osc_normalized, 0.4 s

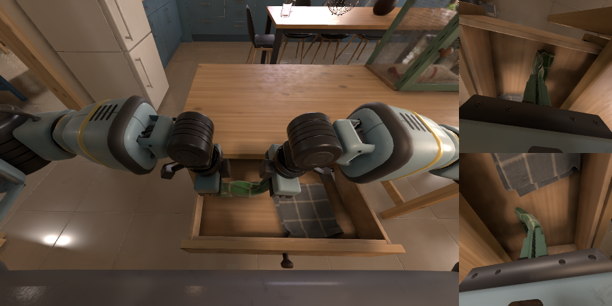R 413 -98 801, 10 17 -98, -100 2 -9, 3. L 418 28 797, 9 -17 -98, 100 -3 10, 3. Base. Head 0 52. Camera 222 0 1191, 62 0 -79, 0 -100 0

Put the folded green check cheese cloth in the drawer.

[-0.093, -0.005, -0.079, 0.001, 0.013, 0.000, 0.98, -0.092, -0.001, -0.075, -0.001, 0.015, -0.001, 0.99, 0.000, 0.000, 0.000, 0.000, 0.000]
